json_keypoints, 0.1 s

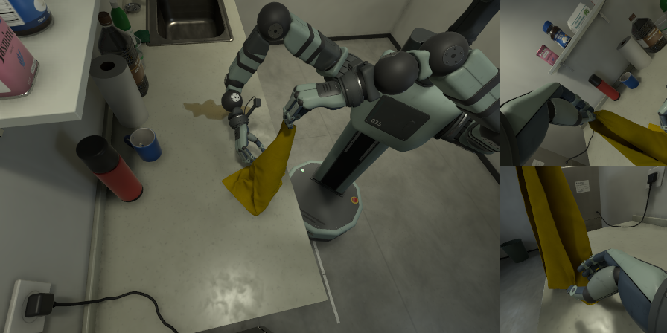R 422 -303 75, -12 84 -52, 99 14 -1, 30, tips 13 18 105, 17 61 106, 3 61 105, -11 61 102. L 471 -234 359, 24 -30 -92, -56 73 -39, 0, tips 12 -31 106, 17 -42 105, 4 -40 106, -10 -38 102. Camera 823 -136 755, -44 -22 -87, -55 83 7
{"right": {"points": [436.5, -403.8, 138.0, 397.5, -306.0, 75.3, 446.9, -299.2, 75.1], "thumb": [12.6, 18.3, 104.6], "index": [17.4, 60.8, 105.8], "middle": [3.0, 60.6, 105.3], "ring": [-10.7, 60.9, 101.9]}, "left": {"points": [441.8, -198.0, 469.6, 465.5, -226.9, 355.1, 476.7, -241.5, 362.9], "thumb": [12.3, -31.5, 105.9], "index": [17.1, -41.9, 105.4], "middle": [3.5, -39.8, 106.3], "ring": [-10.3, -38.2, 102.2]}}

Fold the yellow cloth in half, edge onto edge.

{"right": {"points": [435.2, -388.0, 129.2, 396.4, -290.2, 66.3, 445.7, -283.4, 66.1], "thumb": [12.8, 18.3, 104.6], "index": [18.0, 60.8, 105.6], "middle": [3.0, 60.7, 105.2], "ring": [-10.6, 60.3, 102.2]}, "left": {"points": [441.5, -198.1, 469.7, 465.2, -227.0, 355.2, 476.4, -241.6, 363.0], "thumb": [13.9, -48.6, 100.5], "index": [16.5, -33.3, 102.5], "middle": [4.1, -35.2, 103.6], "ring": [-10.3, -38.7, 102.2]}}
